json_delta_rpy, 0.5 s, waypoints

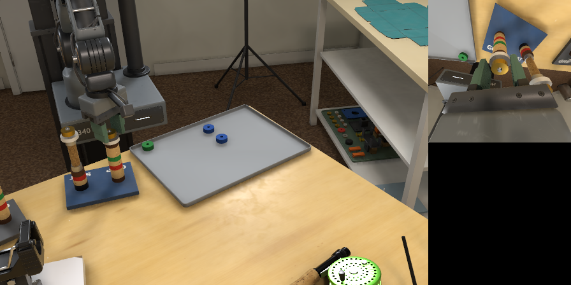R 419 -1 154, 0 0 -100, 51 -86 0, 39. Base. Camera 1396 -93 729, -79 28 -55, 36 93 -4

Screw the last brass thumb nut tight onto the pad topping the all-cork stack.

{"arm": {"position": {"x": -0.2, "y": 0.4, "z": -0.1}, "rotation": {"roll": 0.0, "pitch": 0.0, "yaw": 61.4}}}
